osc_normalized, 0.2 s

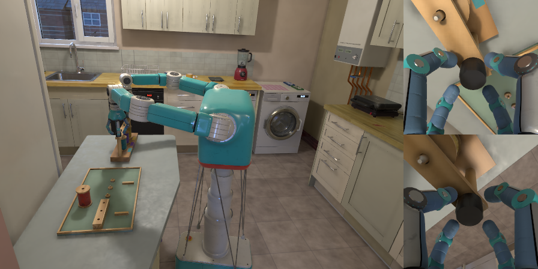R 607 -241 164, 0 0 -100, 28 -96 -1, 43, tips 0 -28 123, 28 0 123, 0 29 123, -29 0 123. L 557 46 166, 1 1 -100, -89 -45 -2, 42, tips 0 28 123, 28 0 123, 0 -28 123, -29 0 123. Base. Camera 36 1229 703, 7 -92 -39, -99 -9 5

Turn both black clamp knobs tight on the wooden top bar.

[0.000, 0.000, 0.005, -0.002, 0.004, 0.060, 0.31, 0.000, 0.000, 0.000, 0.000, 0.000, 0.000, 0.000, 0.000, 0.000, 0.000, 0.000, 0.000, -0.001, 0.000, 0.002, 0.004, 0.003, 0.077, 0.32, 0.000, 0.000, 0.000, 0.000, 0.000, 0.000, 0.000, 0.000, 0.000, 0.000, 0.000, 0.000, 0.000, 0.000, 0.000]
